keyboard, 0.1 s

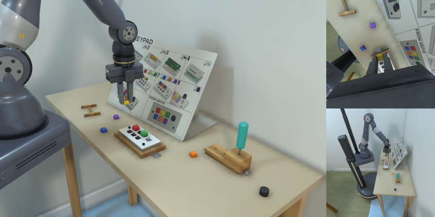R -119 396 901, -1 100 0, 87 0 49, 18. Camera 1308, 1 43 90, 100 -1 0

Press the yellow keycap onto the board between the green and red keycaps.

> d12 f7 s17 q2 x9
